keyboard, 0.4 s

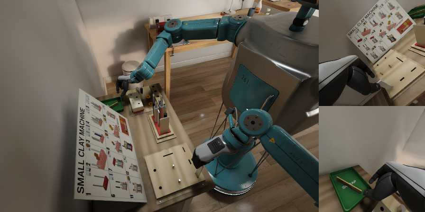R -237 578 658, -39 89 -23, -68 -12 72, 12, tips 15 28 125, 15 65 126, 7 44 75. L 130 518 226, -1 100 0, 95 1 32, 11, tips 15 -28 125, 15 -65 125, 6 -44 75. Base. Camera 667, -2 72 69, 100 3 0

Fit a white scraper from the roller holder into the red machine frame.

R> d34 r7 s7 i9 q27 l8 z8 thumb 0 -5 0 index 0 5 0
